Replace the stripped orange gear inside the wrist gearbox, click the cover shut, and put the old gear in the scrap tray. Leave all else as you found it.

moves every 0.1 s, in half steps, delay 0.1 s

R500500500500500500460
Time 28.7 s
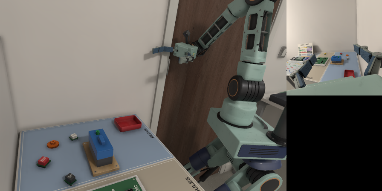C523 R529542457431507428427495568138e609474455

R493502490500500500460
R485502477500502500460
R471506456502502500460
R460512434502502498460
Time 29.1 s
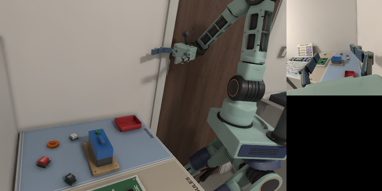C523 R527542453431508428428495569111e609474454

R449520421502502496460
R447526417504502494465
R445532417508502492500
R441534421507500490500
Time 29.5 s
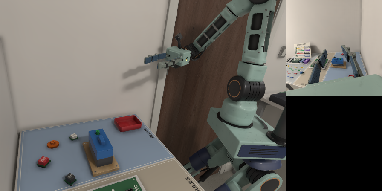C523 R516547436431512429428495569054e607473448

R432532428507498490500
R422528436510496491500
R415526443510498491500
R411524449508500494500
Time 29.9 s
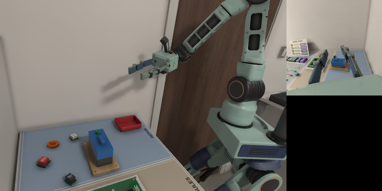C523 R501554420434521428426496567054e603473449

R419538455510506491500e458516542
R436560460513514487500e463514526
R456572465517520483500e470508504
R472576470521524481500e477502485
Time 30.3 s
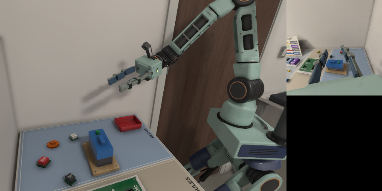C523 R485564410432531434429496571054e593477458

R478572467523524479500
R473562457523520477500
R473552451520518473500
R479546451518516471500
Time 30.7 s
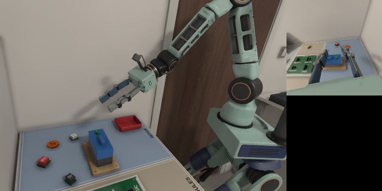C523 R480577403429549449439494579054e587478455

R487540457518516471500
R494536460518514469500
R498530466516512469500
R496526472516512469500
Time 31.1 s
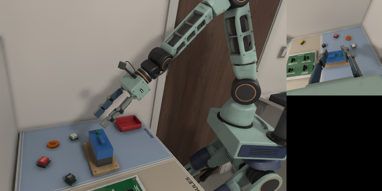C523 R477587392440572466448496585054e580479447

R498524474514510469500e452522495
R503522476512508469500e448526503
R503516484508506473500e456526505
R503510488505504482500e468520504
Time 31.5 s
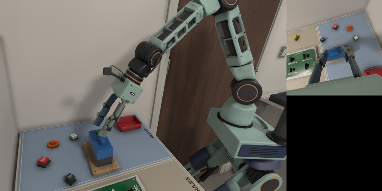C523 R477592387456587478453498588054e570484445

R504506496503502490500
hold
hold
hold
R500502500
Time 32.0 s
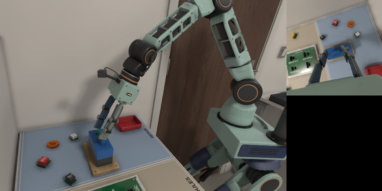C523 R478593386462590481454500589054e565487446

R502518500498498500500
R504536502498496500500
R504536504
R502522500
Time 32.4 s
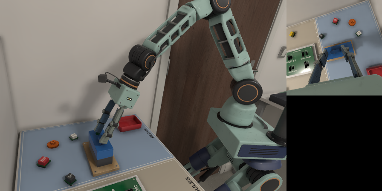C523 R478598386462590479453500588054e564488446

R502512500
hold
hold
R500500500500500500460
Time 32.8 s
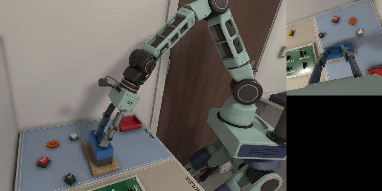C523 R478600386462590479453500588054e562488446

R500500500500500500460
R500500500500500500460
R500500500500500500460
R500500498500500500490
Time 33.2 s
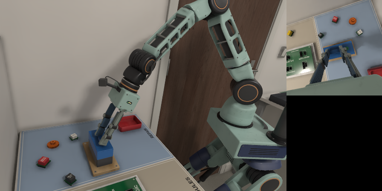C523 R478600386462590479453500588039e562488446

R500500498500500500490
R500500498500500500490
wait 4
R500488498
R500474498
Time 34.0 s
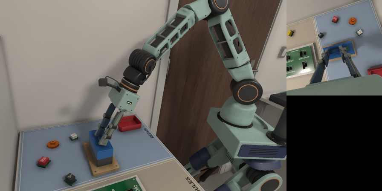C523 R478600386462590479453500588039e562488446

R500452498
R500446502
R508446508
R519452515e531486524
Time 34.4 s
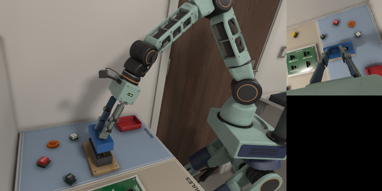C523 R478592386462590480453500588040e566486447

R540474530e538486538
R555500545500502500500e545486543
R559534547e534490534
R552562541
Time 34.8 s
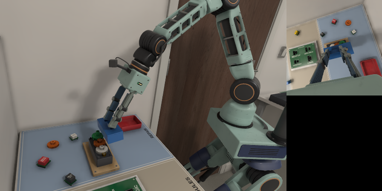C523 R486586392461590480454500589039e575482454

R538584530
R525590519500502498500
R515576509
R508554506
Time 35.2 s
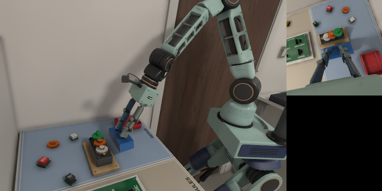C523 R494600399461590480454500589039e574483455

R504534502
R502522500502500498515
hold
R498510504498502498500
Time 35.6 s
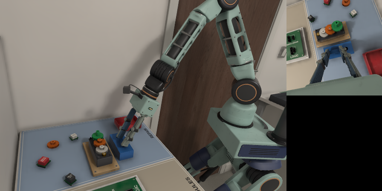C523 R496610400461590481454499589039e571483449

hold
hold
hold
hold
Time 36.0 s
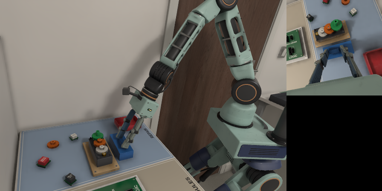C523 R495612400461590481455500589054e570484449

hold
hold
hold
R500486498
R498472498500502500500
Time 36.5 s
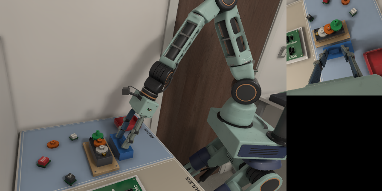C523 R496612400461590481455500589054e570484450

R482458497500512500500
R464454494500524500478
R447456491500530500500
R435462492500532500500
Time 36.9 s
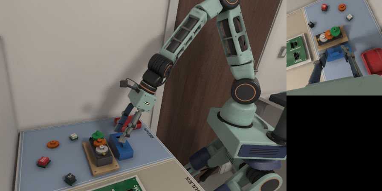C523 R492603399460590484463500593054e573483450

R431472492500530500500
R433480490500528500500
R450492493500522500500
R464500494500516502500
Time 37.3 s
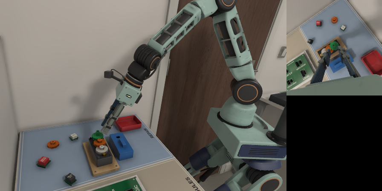C523 R478597397458591493486500599032e566486445

R482502497
hold
hold
hold
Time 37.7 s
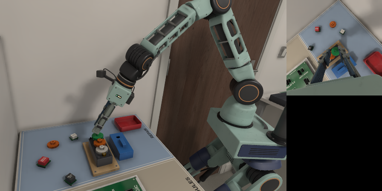C523 R473597396457590497493500600032e563488443

R500512502500502500500
R500524502
R500526502
R500518500
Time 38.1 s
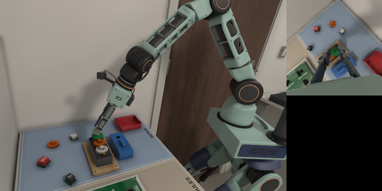C523 R473599397457590497494500600032e562488442

hold
hold
hold
R500500500500500500468
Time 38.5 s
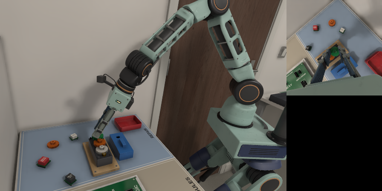C523 R473602397457590497494500600032e561489442

hold
hold
hold
hold
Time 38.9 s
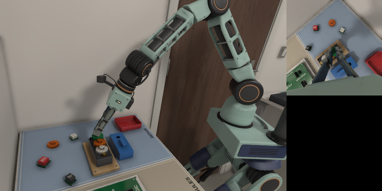C523 R473602397457590497493500600012e561489442

hold
hold
hold
R500488500
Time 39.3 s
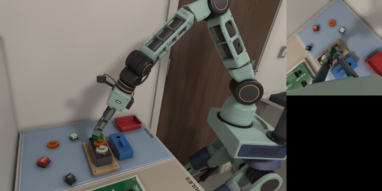C523 R473602397457590497494500600011e561489442

R498476504
R489476517500502500500
R476484533500506500500
R461506556500508500500
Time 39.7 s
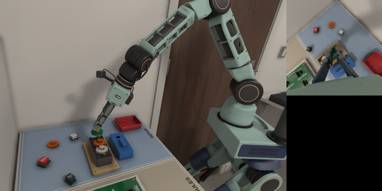C523 R471598399457590497495500600011e562488443

R456532569500510500500
R456558569500512500500
R465572558500512502500
R480570535500510502500
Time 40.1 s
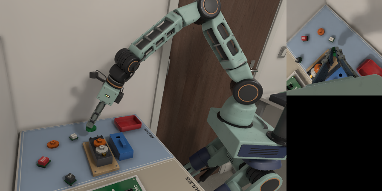C523 R462606413458591501503501600011e556493448

R491556517502508502500
R498538506
R500522500500502500520
hold
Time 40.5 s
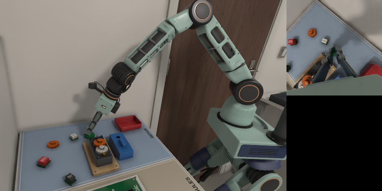C523 R460617417457590503508500600011e550498446

hold
hold
hold
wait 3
R500484500
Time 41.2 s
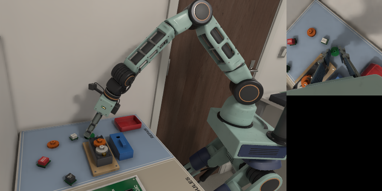C523 R460618417457590503508500600032e550499446

R502464496
R509446481500502500500
R518436463500506500500
R531440440500508500500
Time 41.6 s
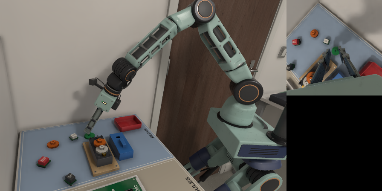C523 R460612416457590503508500600032e553496446

R542450423500508500500
R547466417502508500500
R547478419502506500500
R536492438500506500500
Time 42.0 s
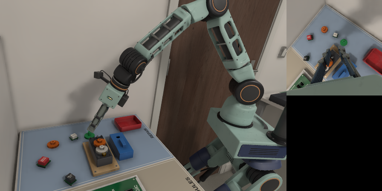C523 R469600400457590506514500599032e560489438

R526502462
R513504483
hold
hold
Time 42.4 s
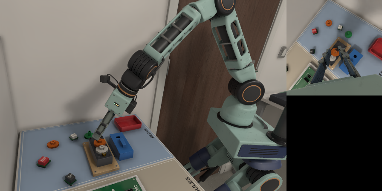C523 R475599390457590507517500599032e562488432

hold
R500516500
R498530500
R498530500
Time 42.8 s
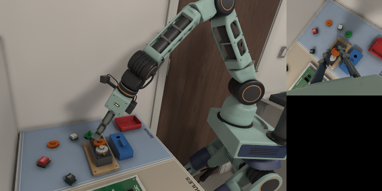C523 R475600390457590507517500599032e561489432

R500520498
R502510500
hold
hold
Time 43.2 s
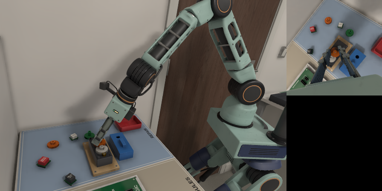C523 R475605390457590507517500599032e559490431

R500500500500500498468
hold
hold
hold
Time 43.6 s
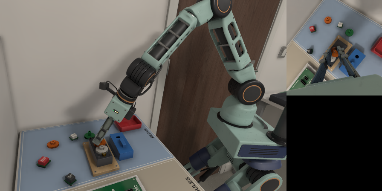C523 R475605390458590507517500599025e559490431

hold
hold
hold
hold
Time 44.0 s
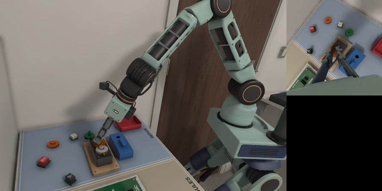C523 R475605390458590507517500599014e559490431

R500488500
R498476500
R496464500500498500500
R488462499500496502500
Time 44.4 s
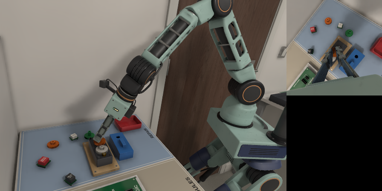C523 R475602390458590507517500599014e560490432

R466474502500492502500
R444496501500488500500
R428524502500486498500
R424546502500484500500
